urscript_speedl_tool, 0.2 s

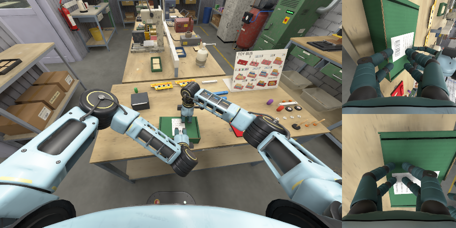R 85 557 399, 0 100 1, -1 1 -100, 12, tips 19 -14 131, 19 14 131, -19 14 131, -19 -13 131. L 45 529 277, 1 64 77, 0 -77 64, 23, tips 19 20 131, 19 -19 131, -19 -20 131, -19 19 131. Base. Head 0 52. Camera 1495, 0 78 62, 100 0 0

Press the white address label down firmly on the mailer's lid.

speedl(in_tool([0.000, 0.000, 0.000, 0.00, 0.00, 0.00]), a=5) # right
rq_move(223) # right
set_thumb([0.000, 0.000, 0.000]) # right
set_index([0.000, 0.000, 0.000]) # right
set_middle([0.000, 0.000, 0.000]) # right
set_ring([0.000, 0.000, 0.000]) # right
speedl(in_tool([-0.003, 0.010, -0.027, 0.00, 0.00, 0.00]), a=5) # left
rq_move(202) # left
set_thumb([0.000, 0.000, 0.000]) # left
set_index([0.000, 0.000, 0.000]) # left
set_middle([0.000, 0.000, 0.000]) # left
set_ring([0.000, 0.000, 0.000]) # left
set_base([0.000, 0.000, 0.00])
set_head([0.00, 0.00])
